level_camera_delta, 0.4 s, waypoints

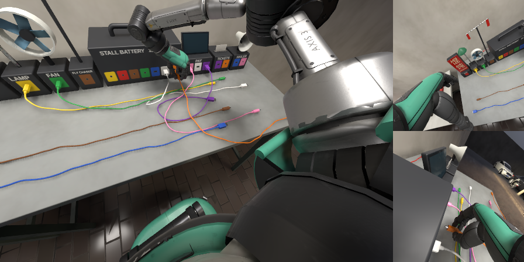R -35 338 508, 2 99 12, 98 -4 21, 6, tips 13 34 124, 25 55 125, 6 55 125, -10 42 56, -22 41 51. L -396 -49 44, 0 100 0, 56 0 -83, 96, tips 15 12 123, 21 -106 124, 4 -106 125, -13 -107 122, -28 -104 102. Base. Head -34 46. Camera 390, 10 82 56, 99 -12 0

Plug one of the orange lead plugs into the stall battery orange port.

R489499527500499500494t503518494i497490496m500493497r500500500l500500500 L500500500
